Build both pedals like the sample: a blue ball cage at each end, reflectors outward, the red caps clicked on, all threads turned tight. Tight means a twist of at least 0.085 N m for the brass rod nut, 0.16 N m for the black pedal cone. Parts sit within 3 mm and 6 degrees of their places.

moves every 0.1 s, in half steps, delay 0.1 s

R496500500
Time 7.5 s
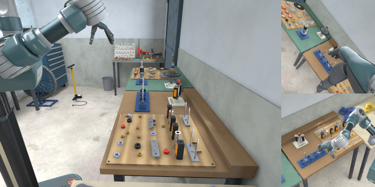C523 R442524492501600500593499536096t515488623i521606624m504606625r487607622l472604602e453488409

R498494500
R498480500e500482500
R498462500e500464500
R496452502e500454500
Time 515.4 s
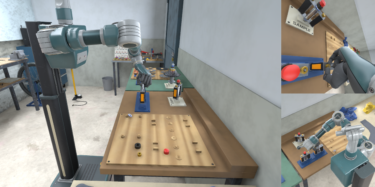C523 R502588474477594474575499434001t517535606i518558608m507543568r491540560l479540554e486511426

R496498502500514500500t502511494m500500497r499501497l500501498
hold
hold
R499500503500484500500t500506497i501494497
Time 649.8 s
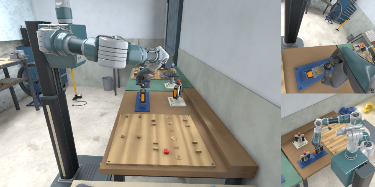C523 R502586467500600500433501574015t517526607i517568607m506544574r490540566l479539559e474524388

R497500503497520499500
R498500501499558498500i500495500
R497500499500594500500t500498499i501494499e457482436
R497500499502600499500t501500499i501497499
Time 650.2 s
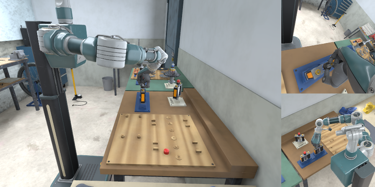C523 R503586468501600498448502585010t517529607i518564608m506544574r490540566l479539559e472524385

R496500502502590499500t502505497i501494497m500500497r500501498l500501498
R498500501501580497500t501510496i501491495r500500497l501500497e478442475
R500498500499572498500m500500497l501500497
R498498501500564500500t501508497i502492496m500500497r500500497l501500498
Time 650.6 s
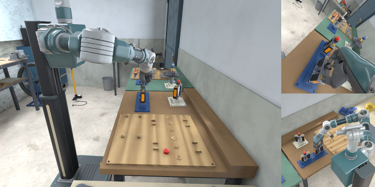C523 R503586467501600498511501599009t517529606i518562608m506544572r490540564l479540558e465516375

R498500501500562500500t500506497i501493496m500500497r500500497l500500498e496464500
R496500502500560500500t500503498i501496497m500500497l500500498
R497500503500566500500t500502499i500496498m500500497r500501497l500500498
R497500503502574499500i501495498m500500497r500501497l501501498
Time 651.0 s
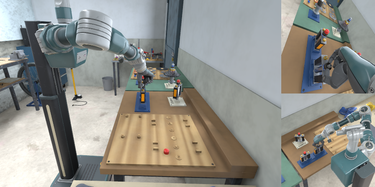C523 R503586467501600498553501585009t517530606i518563608m507544568r490540561l479539555e464507375

R499498503502580499500t501503498i501494497m500500497l501501498
R499500503500592500500t501504498i501493497m500500497r500501498l500501498e530532532
R497500503499608498500t501506497i502492496m500501498
R497500503499620498500t501507497i502491496r500501499l500501499e561530584
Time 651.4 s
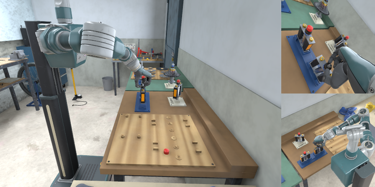C523 R502586466500600499590500543009t517530606i518563608m507544564r490541558l479541552e467514378

R497500503499624498500t501508496i502490495m500501499r500501499l500501499
R497500503498624501500e555524609
R496500506498622501500r499501499
R498498505498588501500r499501499
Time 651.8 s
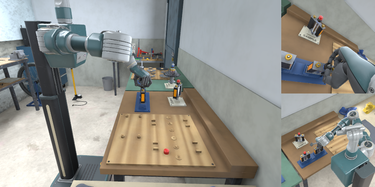C523 R502586466501600500592499460009t516530606i518563608m507545563r490542556l478542551e478520396

R497498503498542501500
Re509432529
Re508426523
hold
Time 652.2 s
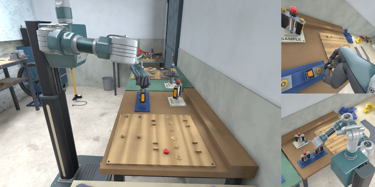C523 R502586467501600499569498428009t516530606i518563608m507545562r489542556l478542551e482525405

hold
R497498503498486501500t502506497i501491496e500478496
R499498503498464501500t501503499i501496498e500456485
R499500503498430501500t499500500i501500500
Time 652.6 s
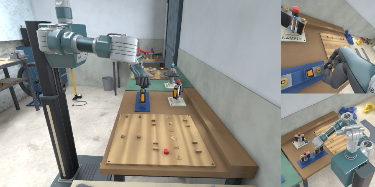C523 R502586467501600499574498433009t517530606i518563608m507545562r489542556l478542551e482523405

R501500502501400502500t499499500i500501500
R501500502501384502500t500498500i500502500
R500500500500382500500t500497501i500502500
R498500501500382500500t499497501i500503500e439472407
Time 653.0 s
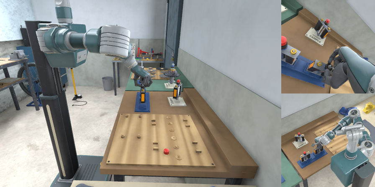C523 R502586467500600499600500497012t517528607i518565608m507545562r489542556l478542551e476516391

R500498500500384500500t499497500
R499498503500400500500t499499499m500499503r500499502l500499501e460462457
R499498503502420499500t500500499i499500499m500499506r500498506l501497503
R499500503501430502500r500499505l500499504
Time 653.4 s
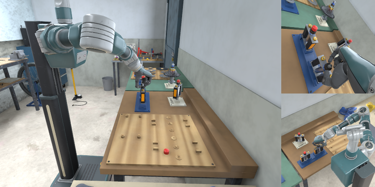C523 R502586467501600498575501566016t516526607i518568608m507544564r490542557l478541551e466509377

R499498503501436502500t501501500m500500506l501499503
R502498504502442499500m500500506r500500502l500501504
R502498504502446499500r500500502e504520498
R499500503500446500500r500500502e500560485
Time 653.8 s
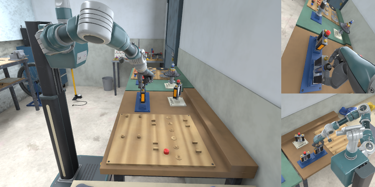C523 R503586467501600499539501592015t517526607i517567607m507544572r490541562l478540556e465502377

R496500502500442500500r500500502l501500501e500586485
R495500504500428500500r500500502
R497498503500414500500r500500502
R496500506498398501500l500499501e535576548
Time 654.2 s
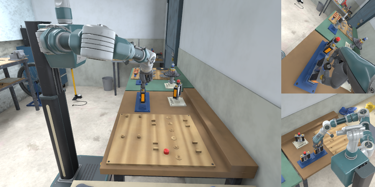C523 R503586467501600499494501600014t517526607i517567607m507544574r490541564l479540558e466515376

R495500504498388501500m500500501r500499501
R497502503501412502500
R497498503500456500500l501500501
hold
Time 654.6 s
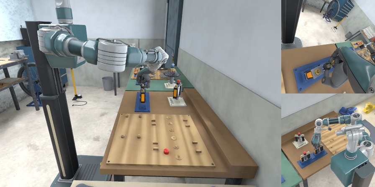C523 R503586468500600500435500576014t517526607i517567607m507544574r490540566l478539559e473527387

hold
hold
hold
R501500502500506500500t500503500i500497500
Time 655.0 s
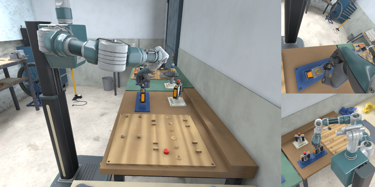C523 R502586467501600499434501575014t517527607i517567607m507544574r490540566l479539560e474527388

R501500502500518500500t500505500i500495500
R500502500500556500500e475490461
R498500501500594500500t500499500i500499500
R496500500500602500500t501502498i501497498m500500499l500500499e455466435
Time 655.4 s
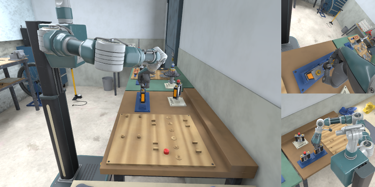C523 R503586467500600499456502590010t516529607i518564608m507544574r490540566l479539560e472526385

R496500502502592499500t502507497i501494497m500500497r500500497l500500497
R499498503501582497500t501510496i501492496e474456468
R499498503499576498500t501508497m500500497r500500497l501500497
R498498501500570500500t501509497i501492497m500500497r500500497l501501498e493450494
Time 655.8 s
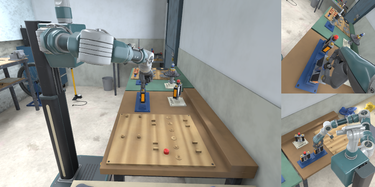C523 R503586467501600499519501598009t517530606i518563607m507544572r490540563l479539557e464519374

R496498502500568500500t501510496i502491496m500500497l501501498
R496500502500568500500t501509496m500500497r500500497l500500498
R497500503500574500500t501507497i501493497m500500497l500500498
R497500503500580500500t501508496i501492496m500500497r500501497l500500498
